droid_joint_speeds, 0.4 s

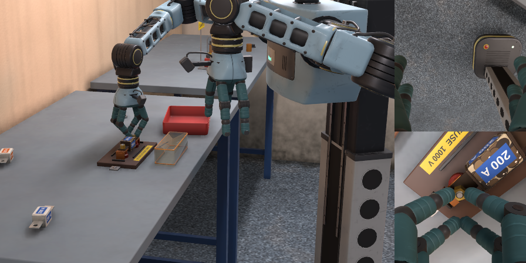R joints 101 52 -120 102 93 -68 28, 470 -247 901, 0 0 -100, 94 33 0, 9, tips 19 -13 130, 19 12 130, -19 6 128, -19 -6 128. L joints 103 86 -81 121 -78 108 -53, 362 359 1105, 0 0 -100, 0 -100 0, 112, tips 19 66 131, 19 -66 131, -19 -66 131, -19 66 131. Torso joints 723. Base. Camera 710 1543 1466, -23 -93 -30, -97 24 0

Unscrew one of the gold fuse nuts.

[-0.01, -0.01, 0.00, -0.02, 0.00, 0.01, -0.18, 1.00, 0.000, 0.003, 0.000, 0.000, 0.002, 0.001, 0.000, 0.001, 0.001, 0.000, -0.001, 0.001, 0.00, 0.00, 0.00, 0.00, 0.00, 0.00, 0.00, 0.00, 0.000, 0.000, 0.000, 0.000, 0.000, 0.000, 0.000, 0.000, 0.000, 0.000, 0.000, 0.000, 0.000, 0.000, 0.000, 0.000]
